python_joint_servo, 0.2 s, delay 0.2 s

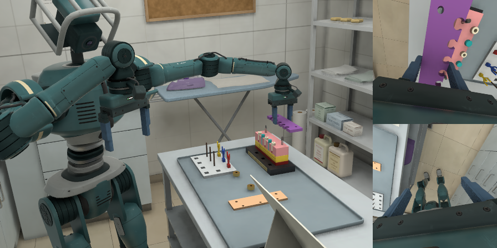R joints 96 34 -65 106 -76 115 -103, 396 -128 1229, 0 0 -100, 0 -100 0, 110. L joints 98 76 -111 45 102 -82 -67, 384 701 1026, 0 0 -100, -57 -82 0, 55. Torso joints 492. Base. Camera 1110 -698 1573, -63 70 -33, 75 65 -6
right.servo_j([1.681, 0.588, -1.140, 1.852, -1.327, 2.011, -1.803])
right.gripper.move(0.110)
left.servo_j([1.708, 1.325, -1.945, 0.777, 1.773, -1.427, -1.173])
left.gripper.move(0.055)
torso.move(0.492)
base.move(0.000, 0.000, 0.000)

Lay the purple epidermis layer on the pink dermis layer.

left.servo_j([1.749, 1.438, -1.928, 0.987, 1.722, -1.444, -1.078])
left.gripper.move(0.045)
